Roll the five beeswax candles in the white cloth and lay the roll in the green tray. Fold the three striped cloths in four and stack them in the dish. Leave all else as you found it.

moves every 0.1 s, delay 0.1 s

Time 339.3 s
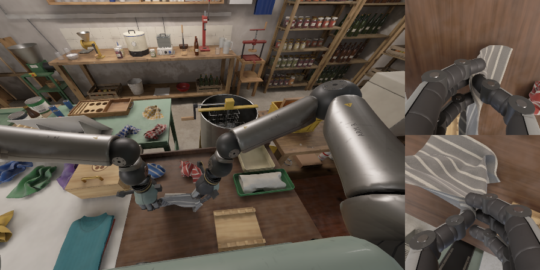C547 R498645304472596494585527545000t500494643i523501644m500511648r477501644e583543325 L451645298501600497488503599000t500508646i523505644m500490649r477502645e385544292

R499474508502505495500 L501473508e502475498
R499475509500505496500 L501473509e500479496
R500476510500505497500 L501474510500500500500e502474495
R500476510500505497500 L501473510e503472494
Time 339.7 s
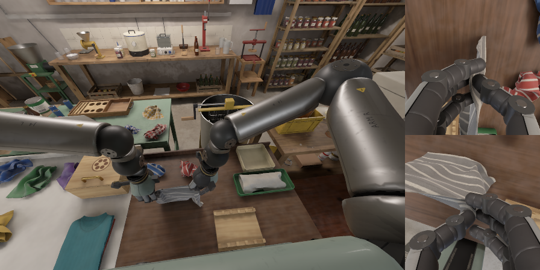C547 R497634308478597498590521539000t500494643i523501644m500511648r477501644e579532324 L451633303500600500488500599000t500508646i523505644m500490649r477502645e386533290

R500475510499505497500 L501473510e502478494
R500475509499505497500 L501473510e501482494
R499478508499504498500 L501476508e503480494
R499482507499504498500 L500480507e505478494
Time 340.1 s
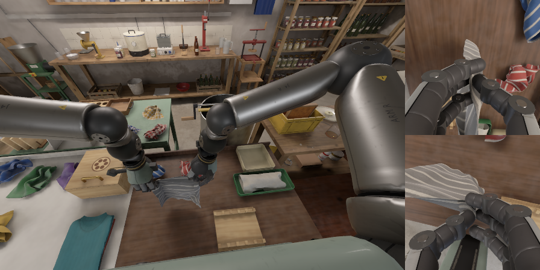C547 R497623313482598498593518532000t500494643i523501644m500511648r477501644e579525322 L452621307500600500488500599000t500508646i523505644m500490649r477502645e387523287

R500486506 L500485505e504484495
R500490504500502499500 L501489503e502492497
R501495501 L501494501e500498499
hold
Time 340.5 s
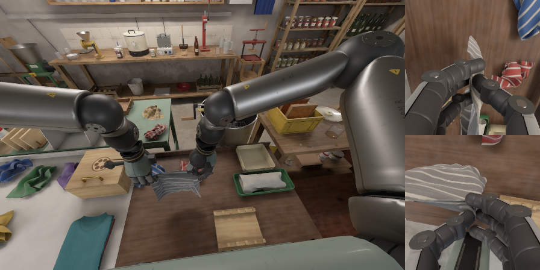C547 R497619315483599498594517529000t500494643i523501644m500511648r477501644e578522321 L452617309500600500488500599000t500508646i523505644m500490649r477502645e387518285

hold
hold
hold
hold
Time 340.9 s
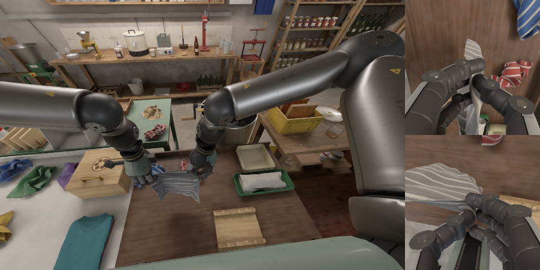C547 R497619315483599498594517529000t500494643i523501644m500511648r477501644e578522321 L452617309500600500488500599000t500508646i523505644m500490649r477502645e387518285

hold
hold
hold
hold
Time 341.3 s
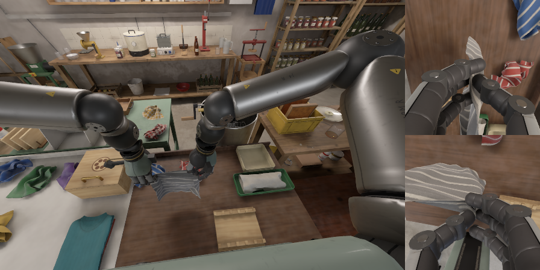C547 R497619315483599498594517529000t500494643i523501644m500511648r477501644e578522321 L452617309500600500488500599000t500508646i523505644m500490649r477502645e387518285

Rt500502498i500504500m500494497r500503500
Rt500492501i500513502m500503499r500512502
Rt500483502i500520502m500510499r500516502
Rt500482502m500512499r500517502
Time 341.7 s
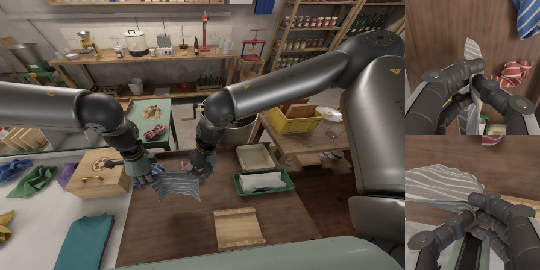C547 R497619315483599498594517529007t500489644i523511646m500513647r477510646e578522321 L452617309500600500488500599000t500508645i523505644m500490649r477503644e387518285

Ri500512501r500513501
hold
hold
hold
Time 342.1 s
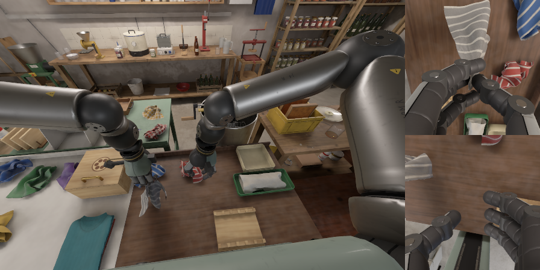C547 R497619315483599498594517529030t500476645i523522647m500523646r477522647e578522321 L452617309500600500488500599000t500508645i523505644m500490649r477504644e387518285

hold
hold
hold
hold
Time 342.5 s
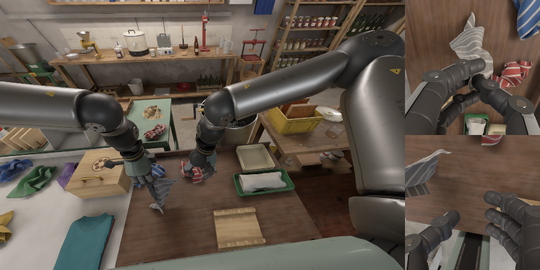C547 R497619315483599498594517529030t500475645i523522647m500523646r477523647e578522321 L452617309500600500488500599000t500508645i523505644m500490649r477504644e387518285

hold
hold
hold
hold
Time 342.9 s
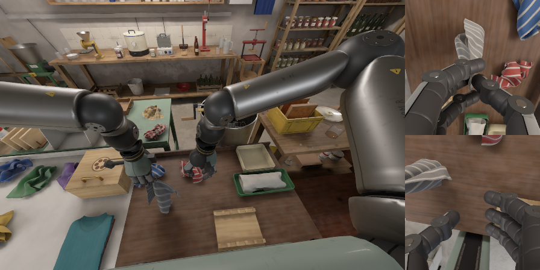C547 R497619315483599498594517529030t500475645i523522647m500523646r477523647e578522321 L452617309500600500488500599000t500508645i523505644m500490649r477504644e387518285

hold
hold
hold
hold
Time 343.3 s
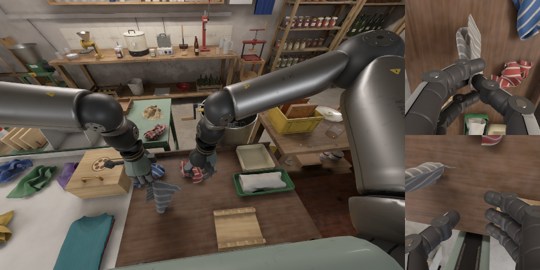C547 R497619315483599498594517529030t500475645i523522647m500523646r477523647e578522321 L452617309500600500488500599000t500508645i523505644m500490649r477504644e387518285

hold
hold
R503500499500502501500 L501498499
R505501499499505502500 L502498499
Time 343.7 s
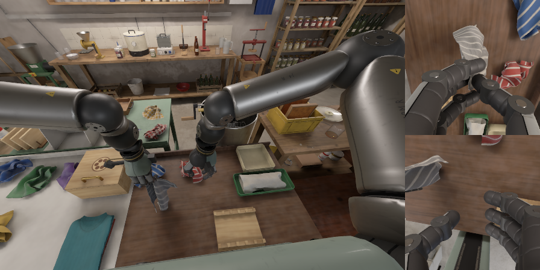C547 R497619315483598498595517527030t500475645i523522647m500523646r477523647e579522321 L452617309500600500488500599000t500508645i523505644m500490649r477504644e387518285

R508502499497507502500 L503497500
R510502500496509503500 L504496500
R512503500496512504500 L505496501
R513504500496513505500 L505496500
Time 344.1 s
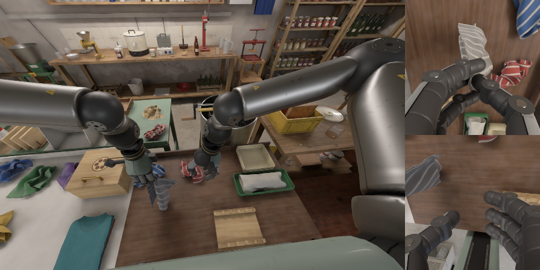C547 R501620315478597496597523513031t500475645i523522647m500523646r477523647e587526320 L453615310500600500488500599000t500508645i523505644m500490649r477504644e388517286

R513504500495513505500 L505495500
R513504500495514505500 L504495500
R514504500496514505500 L504496500
R513503499496513504500 L504496500501500501500
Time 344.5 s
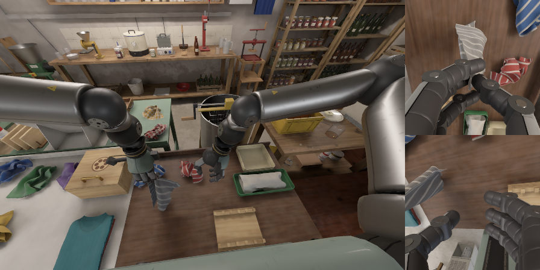C547 R506622316469595494595530491031t500475645i523522647m500523646r477523647e600532316 L455614310500600500488500599000t500508645i523505644m500490649r477504644e390516287

R513503500495513504500 L505496500
R512504500495514505500 L505496500
R511506500495514505500 L505496501
R510506500494512505500 L505496501
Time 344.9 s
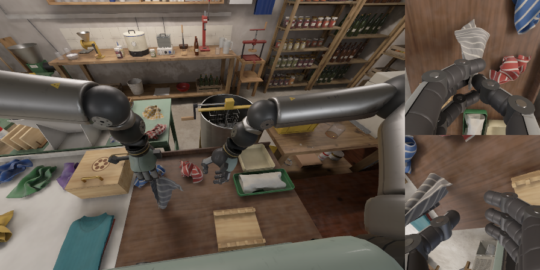C547 R511625316461592494588535469031t500475645i523522647m500523646r477523647e610538311 L457612311499600501488499599000t500508645i523505644m500490649r477504644e392515288

R508508500493512505500 L504496500
R507510500493512504500e515511490 L504497500
R504511500492512505500e512511491 L504497500
R502512500491511505500 L505497500
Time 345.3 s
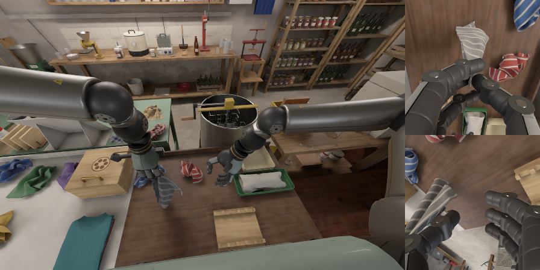C547 R514629317453588492578537449031t500475645i523522647m500523646r477523647e618543306 L459611312499600501488499599000t500508645i523505644m500490649r477504644e393514289

R502514499491511505500 L505497500
R502515499491511505500 L505498500
R501514499491511505500 L505497500
R501513500491511505500 L505497500
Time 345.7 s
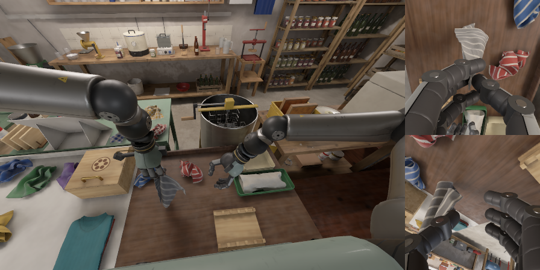C547 R515635317445583488565533432031t500475645i523522647m500523646r477523647e621550303 L461610312499600501488499599000t500508645i523505644m500490649r477504644e395514290

R501513499491510506500 L505498500
R501514499491510506500 L505498500
R501514500491511505500 L505498499
R501514500491511505500 L505498499
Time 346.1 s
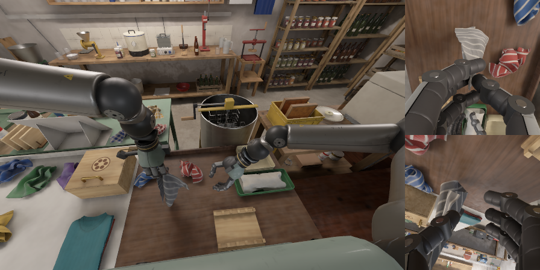C547 R515641318436576486551527418031t500475645i523522647m500523646r477523647e625556299 L463609313499600501488499599000t500508645i523505644m500490649r477504644e397513291

R500514499490511505500 L505498500
R501514499491511505500 L504497500
R501514499491510505500 L504497500
R501514499491510505500 L505498500
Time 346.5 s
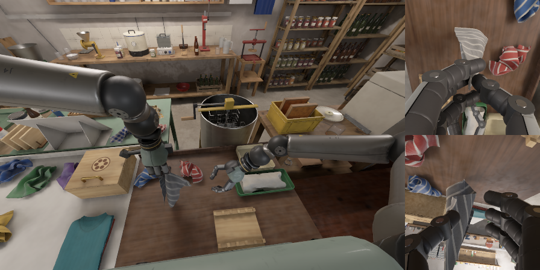C547 R515648318429569486535517408031t500475645i523522647m500523646r477523647e627562296 L466608313499600501488499599000t500508645i523505644m500490649r477504644e399512292

R500514499491511506500 L505498500
R501514499491511505500 L505498500
R501513499492510504500 L504498500
R500510499493508504500 L503498499
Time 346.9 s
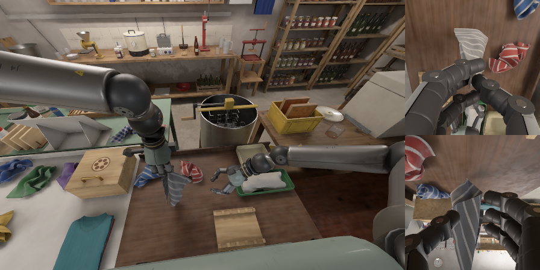C547 R516654318422561489519506402031t500475645i523522647m500523646r477523647e628567293 L468608314499600501488499599000t500508645i523505644m500490649r477504644e401512293

R500508499495506503500 L502498499
R499505499497504502500 L501499499
R499502499498503501500
hold
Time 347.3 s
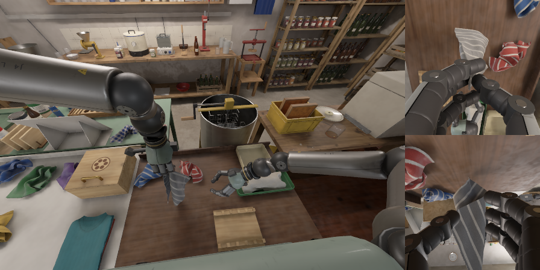C547 R516656318419558491511500401031t500475645i523522647m500523646r477523647e628570292 L469607314499600501488499599000t500508645i523505644m500490649r477504644e402512294

R499499499500500500500
hold
hold
hold
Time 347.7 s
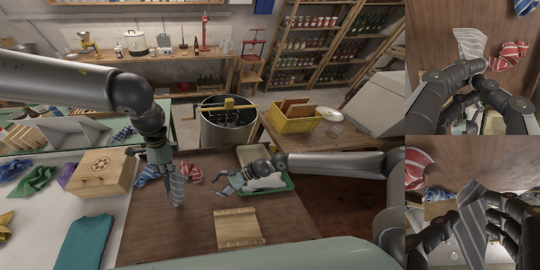C547 R516656318419558491511500401031t500475645i523522647m500523646r477523647e628570292 L469607314499600501488499599000t500508645i523505644m500490649r477504644e402512294

hold
hold
hold
R499499498
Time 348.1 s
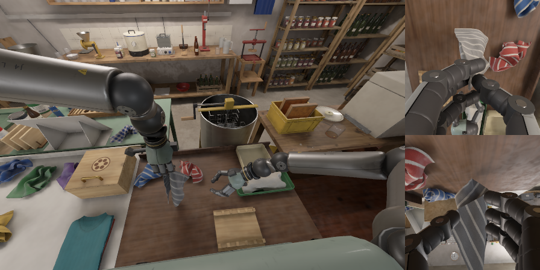C547 R516656318419558491511500401031t500475645i523522647m500523646r477523647e628570292 L469607314499600501488499599000t500508645i523505644m500490649r477504644e402512294

R498499498
hold
R499499499
hold
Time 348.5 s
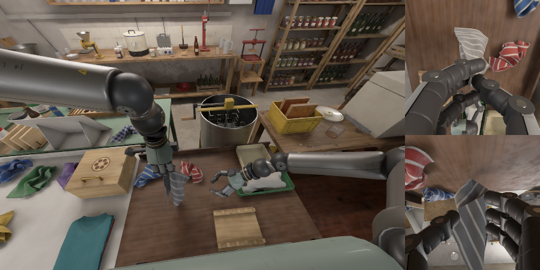C547 R515656318419558491511500401031t500475645i523522647m500523646r477523647e628570292 L469607314499600501488499599000t500508645i523505644m500490649r477504644e402512294

hold
hold
hold
hold
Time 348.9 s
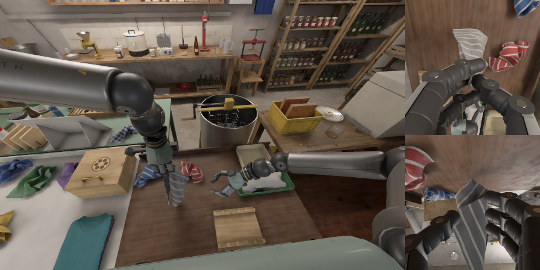C547 R515656318419558491511500401031t500475645i523522647m500523646r477523647e628570292 L469607314499600501488499599000t500508645i523505644m500490649r477504644e402512294

hold
hold
hold
hold
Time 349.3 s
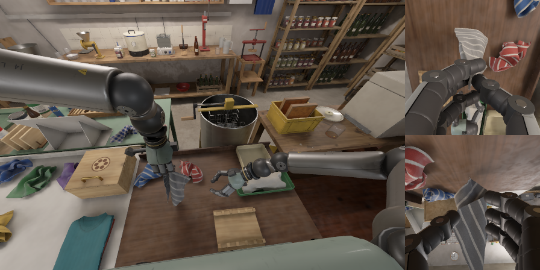C547 R515656318419558491511500401031t500475645i523522647m500523646r477523647e628570292 L469607314499600501488499599000t500508645i523505644m500490649r477504644e402512294

hold
hold
hold
hold
hold
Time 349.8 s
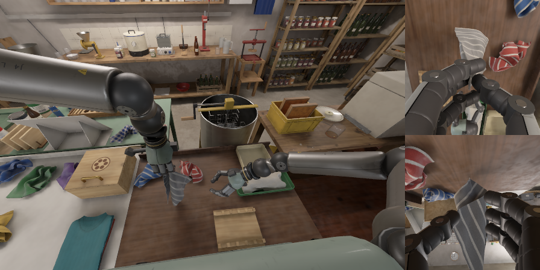C547 R515656318419558491511500401031t500475645i523522647m500523646r477523647e628570292 L469607314499600501488499599000t500508645i523505644m500490649r477504644e402512294

hold
hold
hold
hold
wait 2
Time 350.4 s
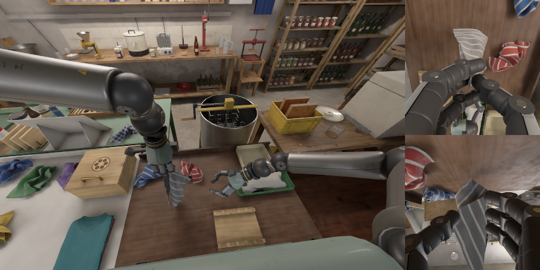C547 R515656318419558491511500401031t500475645i523522647m500523646r477523647e628570292 L469607314499600501488499599000t500508645i523505644m500490649r477504644e402512294

hold
hold
hold
hold
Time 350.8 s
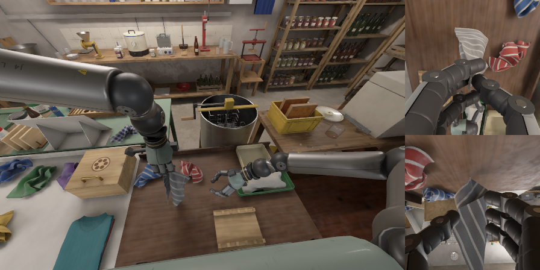C547 R515656318419558491511500401031t500475645i523522647m500523646r477523647e628570292 L469607314499600501488499599000t500508645i523505644m500490649r477504644e402512294

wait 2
R498499499500500501500t500502500i500499500m500498500r500498500e497499504 L499499498500502500500
R497499500500500502500t500503499i500498499r500498499 L499499498500503500500
R495499500500500503500t500501500i500499500m500499500r500498500 L499499499500505500500
R494498500500500504500t500502500i500499500m500499500 L499500499500507500500
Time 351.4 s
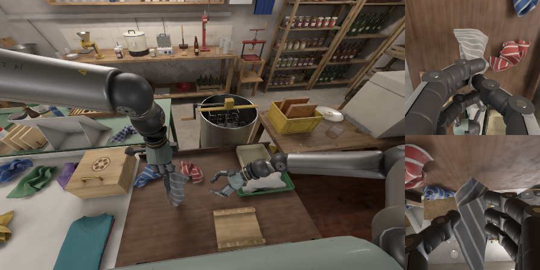C547 R514656318417555491512500401027t500477644i523521646m500522646r477521646e628570293 L469607314499600500493499600000t500508645i523505644m500490649r477504644e402512294

R492498499500500504500t500505499i500497500m500498500r500497500 L499499499500508500500
R491498499499500505500t500501500i500499500m500499500r500499500 L499499499500509499500e500497498
R491498500499500505500r500501500 L499499499500509499500
R491498500500500505500t500498501i500501500 L499499498500509500500
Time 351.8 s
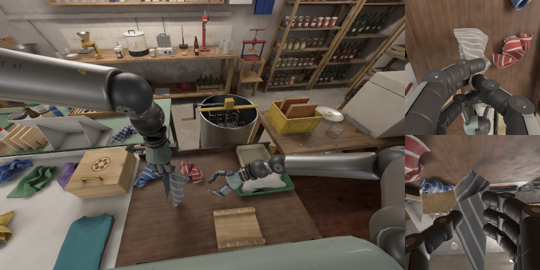C547 R511656319413549490512500401024t500479644i523520646m500521646r477520647e626573294 L469608314500600500506500600000t500508645i523505644m500490649r477504644e402511293

R491498499500500505500r500501500 L499500498500509500500
R491497500500500506500 L499500499500510500500
R491498500499500506500 L500499499500510500500
R491498500499500505500 L500499499500509500500
